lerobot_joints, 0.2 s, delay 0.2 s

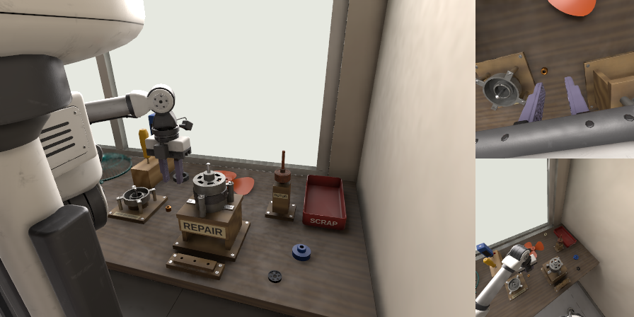R joints -71 95 77 131 77 96 119, 591 28 111, 0 -1 -100, 0 -100 1, 32. Torso joints 566. Base. Camera -5 -356 471, 87 28 -41, 29 -96 -3
{"j1.pos": -70.7, "j2.pos": 95.2, "j3.pos": 76.9, "j4.pos": 130.7, "j5.pos": 77.0, "j6.pos": 96.2, "j7.pos": 118.8, "grip.pos": 29, "t1.pos": 565.6, "forward.pos": 0.0, "left.pos": 0.0, "turn_left.pos": 0.0}

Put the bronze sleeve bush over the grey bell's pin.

{"j1.pos": -75.2, "j2.pos": 90.7, "j3.pos": 85.5, "j4.pos": 132.3, "j5.pos": 86.2, "j6.pos": 92.8, "j7.pos": 122.9, "grip.pos": 29, "t1.pos": 565.6, "forward.pos": 0.0, "left.pos": 0.0, "turn_left.pos": 0.0}
